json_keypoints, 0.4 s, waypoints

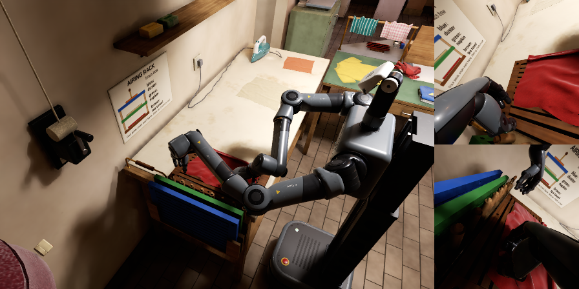R 443 223 895, -7 0 -100, 100 -6 -7, 30, tips 17 23 124, 26 70 124, 6 70 124, -15 70 121. L 700 273 952, -9 8 -99, -71 69 12, 30, tips 17 -23 124, 26 -70 125, 6 -70 124, -15 -71 121. Base. Camera 169 935 1885, 35 -64 -69, -88 -48 0
{"right": {"points": [451.6, 222.5, 1014.3, 418.3, 224.7, 896.4, 468.4, 221.5, 892.9], "thumb": [16.5, 23.2, 123.8], "index": [25.6, 70.0, 124.4], "middle": [5.6, 70.0, 124.4], "ring": [-14.7, 70.2, 120.8]}, "left": {"points": [711.0, 263.3, 1070.9, 682.0, 290.8, 954.9, 717.9, 255.8, 948.7], "thumb": [17.0, -23.4, 123.5], "index": [25.7, -70.4, 124.5], "middle": [5.6, -70.4, 124.5], "ring": [-14.7, -70.5, 121.2]}, "base": [0.0, 0.0, 0.000]}

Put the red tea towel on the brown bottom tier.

{"right": {"points": [416.3, 222.7, 1014.6, 382.7, 224.8, 896.6, 433.4, 221.6, 893.1], "thumb": [16.8, 22.5, 123.6], "index": [25.9, 70.5, 125.0], "middle": [5.6, 70.2, 124.3], "ring": [-15.1, 70.3, 120.7]}, "left": {"points": [710.8, 263.6, 1070.9, 682.0, 291.1, 954.9, 717.7, 256.2, 948.7], "thumb": [17.0, -23.3, 123.8], "index": [25.5, -69.8, 124.6], "middle": [5.6, -70.3, 124.3], "ring": [-15.1, -70.5, 121.2]}}
